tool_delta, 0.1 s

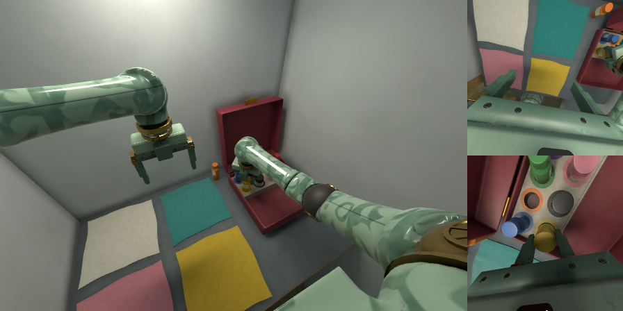R 59 603 517, 6 98 16, 92 1 -39, 39. L -165 342 325, 0 100 0, 90 0 43, 110. Camera 697, 0 66 75, 100 0 0

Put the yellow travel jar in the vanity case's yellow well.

R499500507500500500495 L500500500
